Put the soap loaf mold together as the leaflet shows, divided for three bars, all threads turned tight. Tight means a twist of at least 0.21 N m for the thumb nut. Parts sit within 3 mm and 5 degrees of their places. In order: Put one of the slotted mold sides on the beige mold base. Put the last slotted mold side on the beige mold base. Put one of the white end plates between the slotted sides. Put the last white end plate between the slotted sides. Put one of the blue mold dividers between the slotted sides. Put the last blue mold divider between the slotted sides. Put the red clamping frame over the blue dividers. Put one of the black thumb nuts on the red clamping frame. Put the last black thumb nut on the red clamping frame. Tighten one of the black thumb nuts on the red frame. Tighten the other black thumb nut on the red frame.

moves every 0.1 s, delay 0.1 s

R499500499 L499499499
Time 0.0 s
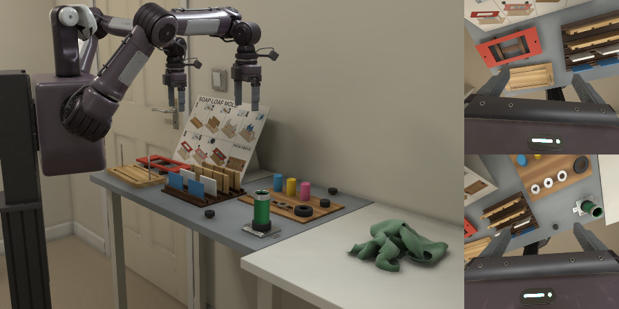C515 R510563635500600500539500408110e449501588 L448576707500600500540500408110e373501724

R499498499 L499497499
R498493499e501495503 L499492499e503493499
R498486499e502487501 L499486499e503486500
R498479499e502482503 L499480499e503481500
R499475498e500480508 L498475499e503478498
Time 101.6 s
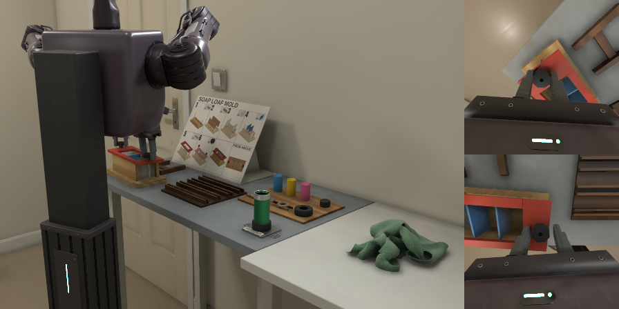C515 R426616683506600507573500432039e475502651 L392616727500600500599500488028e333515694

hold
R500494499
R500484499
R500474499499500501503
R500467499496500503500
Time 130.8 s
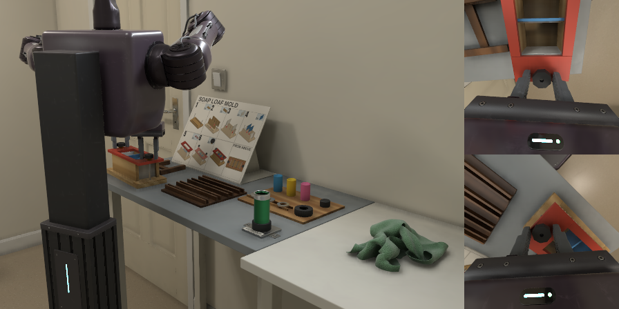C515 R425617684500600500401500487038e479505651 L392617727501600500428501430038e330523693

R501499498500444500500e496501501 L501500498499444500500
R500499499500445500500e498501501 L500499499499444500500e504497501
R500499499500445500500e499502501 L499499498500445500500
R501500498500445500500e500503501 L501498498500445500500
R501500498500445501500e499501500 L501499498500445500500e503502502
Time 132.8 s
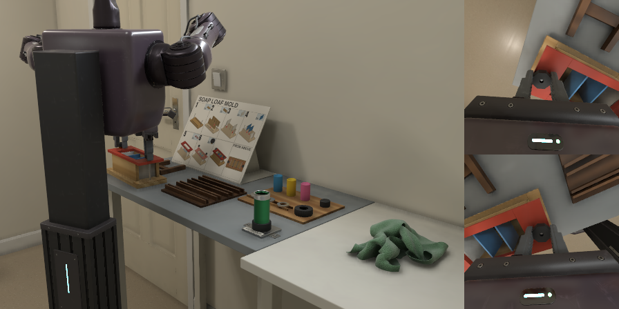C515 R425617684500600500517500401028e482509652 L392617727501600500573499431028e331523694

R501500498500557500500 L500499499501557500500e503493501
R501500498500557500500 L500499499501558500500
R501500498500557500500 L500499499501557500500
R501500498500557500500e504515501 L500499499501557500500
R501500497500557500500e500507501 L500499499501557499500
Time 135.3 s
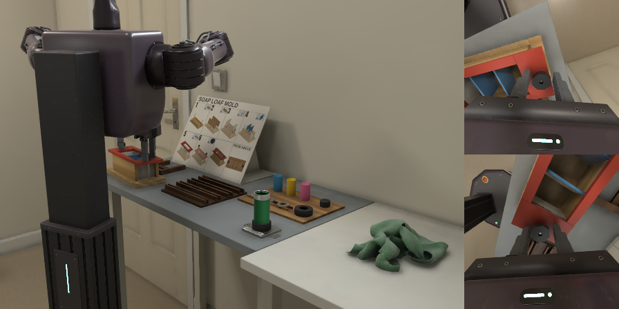C515 R426617684500600500535500594039e487520653 L391617727501600500472500596039e333516694

R500497498 L501497498
R500489498e500491499 L500489498
R501478498e500478497 L499478499
R504466495e503470494 L497466502
R507459491e508470491 L494458506
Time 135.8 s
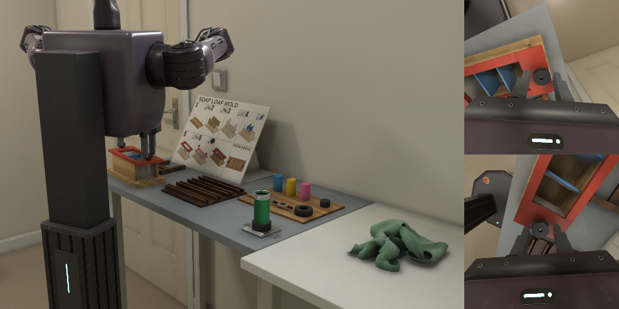C515 R426611683500600500535500594039e487511651 L391611727501600500473500596039e331513692

R512459486e513466486 L489459511
R516464482e517470484 L485464515
R515474483e516482487 L487474514
R511483488e511490491 L491483510e503489499
R506491494 L495491505
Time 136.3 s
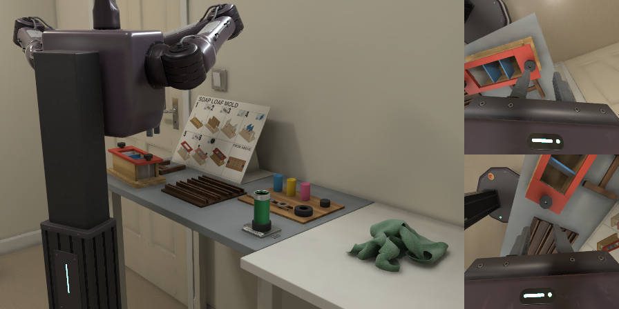C515 R432592676500600500535500594039e496498644 L385592734501600500473500596039e328507689

R502497497
hold
hold
hold
hold
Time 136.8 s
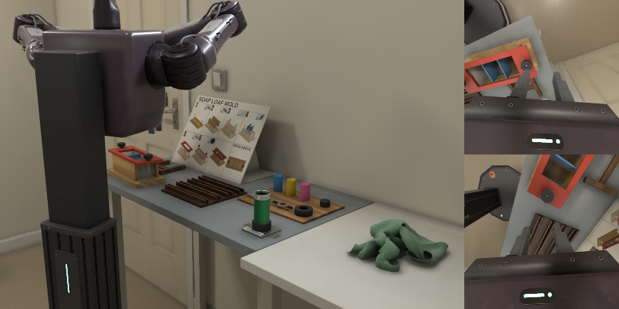C515 R433591675500600500535500594039e496498644 L384591735501600500473500596039e328506689

L501499498
L502499498
hold
hold
L500499498
hold
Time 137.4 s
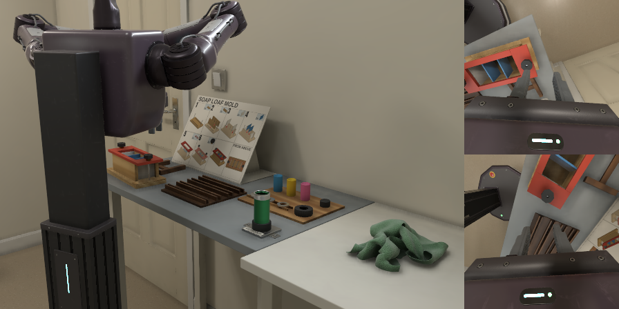C515 R433591675500600500535500594039e496498644 L384591735501600500473500596039e328506689

hold
hold
hold
hold
hold
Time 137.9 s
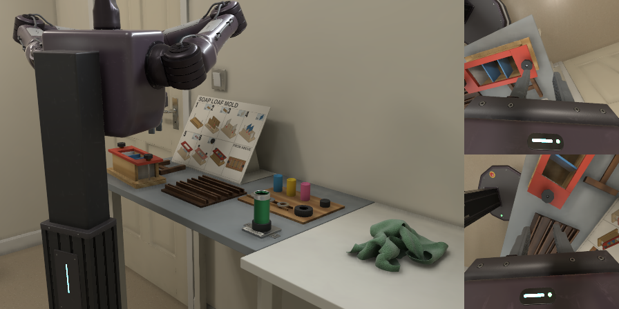C515 R433591675500600500535500594039e496498644 L384591735501600500473500596039e328506689

done
